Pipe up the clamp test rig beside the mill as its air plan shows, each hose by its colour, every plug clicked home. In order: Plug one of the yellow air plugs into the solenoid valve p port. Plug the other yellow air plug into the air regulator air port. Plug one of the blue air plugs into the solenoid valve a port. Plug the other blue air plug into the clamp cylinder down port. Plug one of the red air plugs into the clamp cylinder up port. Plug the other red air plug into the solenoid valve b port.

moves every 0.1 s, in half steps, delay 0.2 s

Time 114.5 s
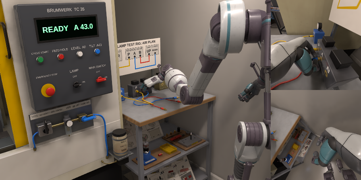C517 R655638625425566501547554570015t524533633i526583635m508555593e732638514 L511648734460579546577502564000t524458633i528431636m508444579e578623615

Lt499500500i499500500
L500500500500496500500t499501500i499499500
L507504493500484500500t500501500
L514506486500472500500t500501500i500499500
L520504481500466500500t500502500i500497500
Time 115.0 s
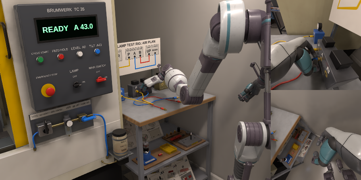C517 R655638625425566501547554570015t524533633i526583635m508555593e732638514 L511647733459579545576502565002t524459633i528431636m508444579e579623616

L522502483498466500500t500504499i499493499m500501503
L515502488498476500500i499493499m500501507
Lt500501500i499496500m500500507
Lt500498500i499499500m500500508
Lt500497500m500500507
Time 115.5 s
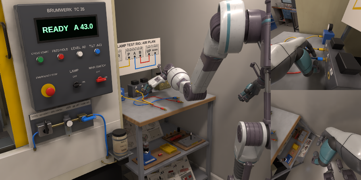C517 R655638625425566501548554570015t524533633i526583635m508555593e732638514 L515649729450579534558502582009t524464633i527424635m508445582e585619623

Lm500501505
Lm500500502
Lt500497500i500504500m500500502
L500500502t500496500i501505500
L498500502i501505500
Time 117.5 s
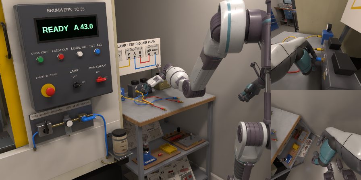C517 R655638624424566501547554570015t524533633i526583635m508555593e732638514 L512649732449580533556502583000t518452631i528433635m509446585e584616627

hold
L495502509m500500497
L502500498m500499498
L505502493
L505502493
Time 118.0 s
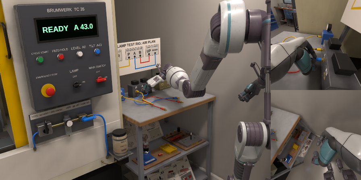C517 R655638625424566501547554570015t524533633i526583635m508555593e732638514 L512649732449579533557502582000t518452631i528433635m509446580e584616627

hold
hold
hold
hold
hold
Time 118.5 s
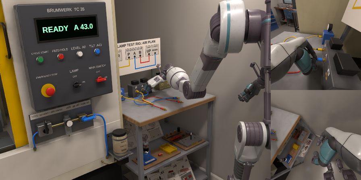C517 R655638625425566501547554570015t524533633i526583635m508555593e732638514 L513649730449580533557502582000t520452632i528436634m509445579e585617625

hold
L498498502t507485492i503514490
L498498500t506496498i501502496m500501505
Lt503509501i498487500m500500507
L500496500t502514503i497482501m500502510
L502488498500506500500t503515503i497482502m500500509
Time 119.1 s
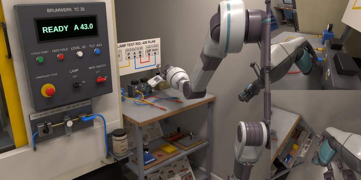C517 R655638625425566501547554570015t524533633i526583635m508555593e732638513 L513649730449580533557502582000t520452631i528435634m509445581e585618625

L503478496500512500500t503509501i499491501
L510466483500522500500t502502499i500498500e486532451
L517458474500530500500i500501500
L515470472500530500500
L510482481502526500500i500501500
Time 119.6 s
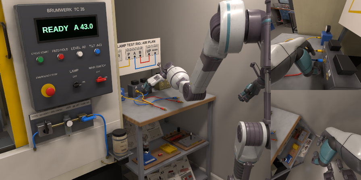C517 R655638625424566501547554570015t524533633i526583635m508555593e732638514 L514644729452580537563502577017t524468634i526416635m509446593e583621620

L505494491
L502500498500506500500
hold
hold
L500500500
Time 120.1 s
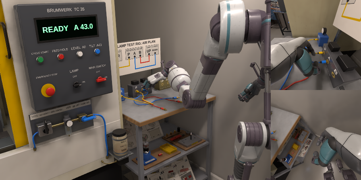C517 R655638625425566501547554570015t524533633i526583635m508555593e732638514 L517640725460579546576502565015t524467633i526417635m509445593e581627609

hold
L500498500500504500500t500501500i500499500
L500496500500514500500
L500494498500524500500
L503494496500532498500
L507492493500536498500e464518442
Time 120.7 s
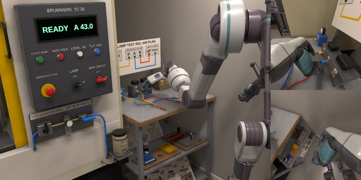C517 R655638625425566501547554570015t524533633i526583635m508555593e732638514 L517639726461579547579502561016t524467633i526416635m509445593e580628607

L509490493502540500500
L511492493502540500500
L515494490502540498500
L519494489502540498500
L521494487502540498500e456504439
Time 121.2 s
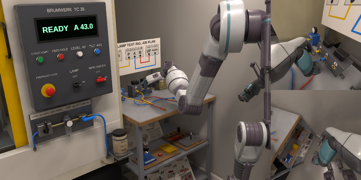C517 R655638625424566501547554570015t524533633i526583635m508555593e732638514 L520637725478579557594502534016t524468633i526416635m509445593e572632594

L524496487502540498500
L524496487500540498500
L526498486500540498500
L528498486502540498500e449492446
L530502486502540498500e444488445
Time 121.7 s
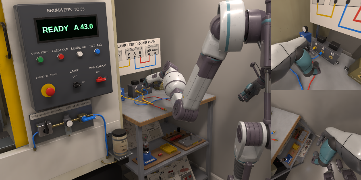C517 R655638625424566501547554570015t524533633i526583635m508555593e732638514 L527636722499579561600502499016t524468633i526416635m509445593e562633579

L530502486500540498500e443482449
L530500486500540498500e443478453
L532502484500540498500e442476455
L532506484501540496500e440472457
L532506486501540496500
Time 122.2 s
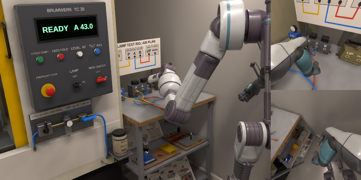C517 R655638625424566501547554570015t524533633i526583635m508555593e732638514 L536636718520580557594502465016t524468633i526416635m509445593e549629566

L530506486500540498500
L530510486500542498500
L529510488500542498500
L527510488499540496500
L525510489499540496500
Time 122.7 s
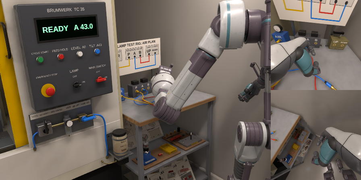C517 R655638625424566501547554570015t524533633i526583635m508555593e732638514 L546638714539580547576502435016t524468633i526416635m509445593e534621558

L525514491500540498500
L523514493500540498500e427432510
L521516493500540498500e428426517
L517518494499540496500e433424527
L515518494499540496500e444428533
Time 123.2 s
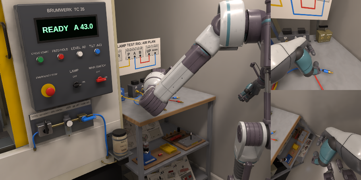C517 R655638625425566501547554570015t524533633i526583635m508555593e732638514 L554641710553579530549501413016t524468633i526416635m509445593e517607557

L511522494500540498500e457438540
L508522499500540498500e473458542
L504520499498536498500
L502518500498528498500
L500508502500518498500
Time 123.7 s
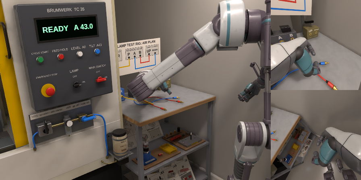C517 R655638625425566501548554570015t524533633i526583635m508555593e732638514 L558646708560579510515501401016t524468633i526416635m509445593e504592565

hold
hold
hold
L518510502500496500500
L537522505500492500500
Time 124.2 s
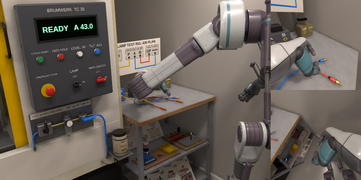C517 R655638625425566501547554570015t524533633i526583635m508555593e732638514 L559648708562579501501500400016t524468633i526416635m509445593e505592570

L547530504500492500500
L543530505500494500500
L533530504
L521528503
L510524501
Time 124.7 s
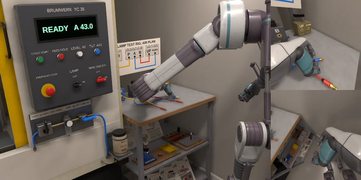C517 R655638625425566501548554570015t524533633i526583635m508555593e732638514 L567654709562579504506500400016t524468633i526416635m509445593e508596570

L502520498
hold
hold
hold
hold
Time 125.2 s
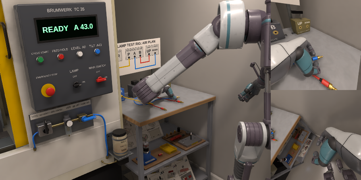C517 R655638625425566501547554570015t524533633i526583635m508555593e732638514 L569658709562579504506500400016t524468633i526416635m509446592e510599571

Lm500500501
hold
Lt500497500i500503500
Lt499495500i500505500
L498504500
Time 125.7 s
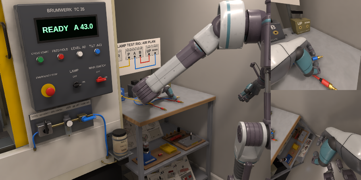C517 R655638625425566501547554570015t524533633i526583635m508555593e732638514 L569658709562579504506500400016t524467633i526416635m509446593e510599571

Li501505500
Lt500499500i501505500
Lt500499500
Lt499498500i500505500
Lt499497500i500504500
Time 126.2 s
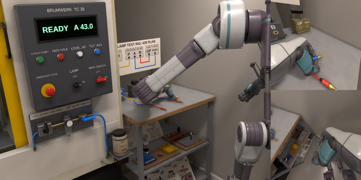C517 R655638625425566501547554570015t524533633i526583635m508555593e732638514 L569658709562579504506500400007t525463633i527424635m509446593e510599571

Lt499496500i500499500
Lt500496500i500498500
Lt500496500
Lt500496500
Lt499496500
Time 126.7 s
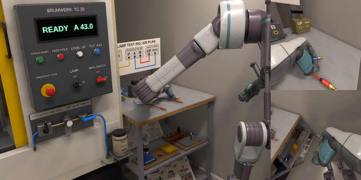C517 R655638625425566501547554570015t524533633i526583635m508555593e732638514 L569658709562579504507500400003t525459633i527425635m509446593e510599571

Lt500495497i501507497m500500498
L500504500500500500500t501488494i503514493m500501496
Lt502482490i504519489
Lm500500496
Lt502482491m500500496
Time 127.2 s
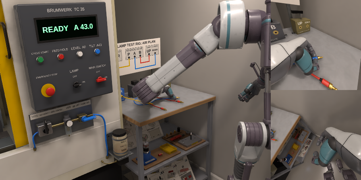C517 R655638625425566501547554570015t524533633i526583635m508555593e732638514 L569658709561579504506500400000t525455632i528428634m509446590e510599571

Lm500500496
Li504518490m500500496
Lm500500496
L500492502
L501478504500496500500m500500496
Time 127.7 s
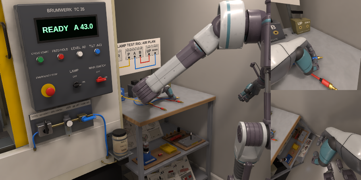C517 R655638625425566501547554570015t524533633i526583635m508555593e732638514 L569658709561579504507500400000t524455632i527428635m509446584e510599571

L501468508496484501500t503483491i504517490
L503468510492472499500t502487493i503513493m500499497
L506472513490466499500t502491496i502510495m500499497
L506476517492462499500t502490495i502511494m500498498
L509480521492462497500t502487494i502513493m500499500
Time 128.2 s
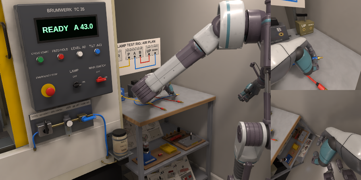C517 R655638625425566501547554570015t524533633i526583635m508555593e732638514 L569652711561579509520496402000t524455632i527428635m509445579e509598570

L509484521492462497500t503485492i503514492
L509484525492462497500t503484491i503516491
L510484527492460497500t503482490i503518489
L510486531491460495500e560546525
L512488533491462495500t503481490i503519489
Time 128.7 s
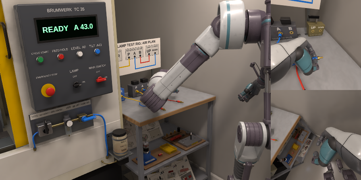C517 R655638625425566501548554570015t524533633i526583635m508555593e732638514 L571647717558578523550488414000t524455632i527428635m509444578e520609569

L513490535491462495500
L513494535491462495500
L515494534493462495500
L515496536493462495500
L515498538493462495500
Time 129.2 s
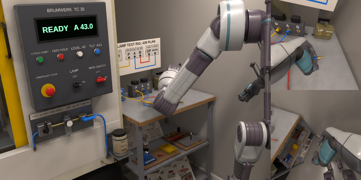C517 R655638625425566501548554570015t524533633i526583635m508555593e732638514 L573644726553576536575478437000t523455633i528428636m509444578e536620577

L513498541493462493500
L513500541495462493500
L513500541497462492500
L513502541497462492500t505481489e567508552
L513502541497462492500e565504554
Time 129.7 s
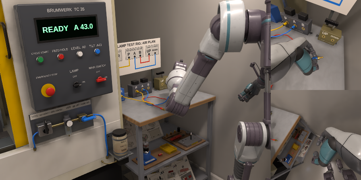C517 R655638625425566501548554570015t524533633i526583635m508555593e732638514 L575643737545575549589469466000t523455633i528428636m509444578e554627589

L511502541497462492500e565500554
L511506539497462492500
L511504541499462492500
L511506539499462492500
L509506537501462492500
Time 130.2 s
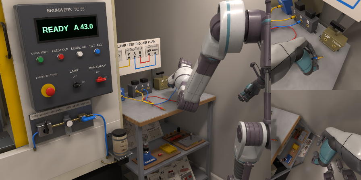C517 R655638625425566501548554570015t524533633i526583635m508555593e732638514 L577644747532573561592461498000t524455633i528428636m509444578e571628602

L509508537501462492500
L507510535501462492500
L507508535503462492500e549478548
L504508532503460492500e530474546
L502510530503460492500e514472547
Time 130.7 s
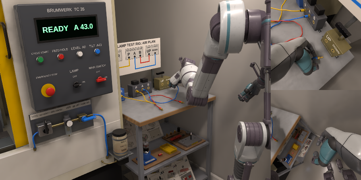C517 R655638625425566501548554570015t524533633i526583635m508555593e732638514 L577646757517570570584453527000t524454632i528428636m509444578e586625614

L497510527503462494500e518472544
L495510525505464493500e529474539
L499506522505472493500t505483492i502517490e528478533
L498508516501482496500
L497508508500492500500t505485493i501515491
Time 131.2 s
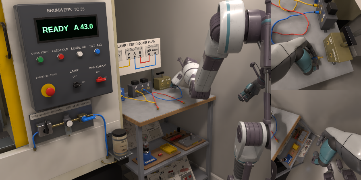C517 R655638625425566501548554570015t524533633i526583635m508555593e732638514 L576648765498566575567445550000t524454632i528428636m509444578e593618626

Lt503489494i497512492m500500499
Lt503492496i496510494
L500500500i498509495
Li502508496m500500501
hold
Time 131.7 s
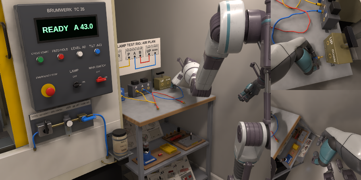C517 R655638625425566501547554570015t524533633i526583635m508555593e732638514 L575649767494566575564444553000t525455633i527428636m509444577e595616629

hold
L495500505
L492500513
L488500518
L488502518
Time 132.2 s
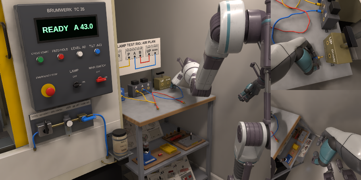C517 R655638625425566501547554570015t524533633i526583635m508555593e732638514 L575649768494566575564445553000t525455633i528428636m509444578e595616629

L488502518
L490500517
hold
L498500502
L500498500
